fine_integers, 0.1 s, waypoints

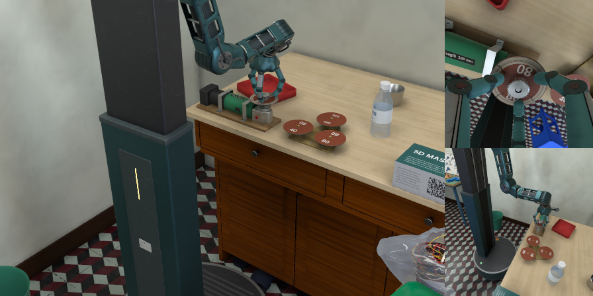R 431 -7 114, 0 0 -100, -22 -97 0, 52, tips 0 -34 152, 30 17 153, -29 17 152. Base. Camera -1111 -1014 1014, 68 52 -51, 59 -80 -3
43148,-688,11429,-31213,3518,61,5194,0,-3419,15230,3008,1737,15270,-2935,1694,15230,0,0,0

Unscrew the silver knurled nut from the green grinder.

42375,3717,11429,-30897,5664,38,5226,0,-3415,15235,3061,1748,15212,-3011,1698,15197,55,0,3
